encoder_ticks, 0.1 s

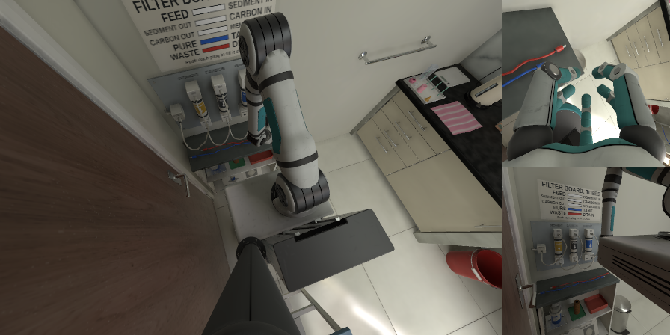R joints -4 49 134 62 -48 107, 458 -140 186, 35 -64 -69, -93 -33 -17, 41, tips 0 -28 147, 27 -8 147, 17 23 147, -17 23 146, -27 -9 146. Torso joints 893. Base. Camera -4 170 1013, 34 -11 -93, -31 -95 0
2008,2600,3577,2753,1501,3271,41,0,-28,147,27,-8,147,17,23,147,-17,23,146,-27,-9,146,893,0,0,2048

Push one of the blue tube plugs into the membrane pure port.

1985,2709,3516,2781,1488,3348,41,0,-28,147,27,-8,147,16,23,147,-17,23,147,-27,-9,147,893,0,0,2048
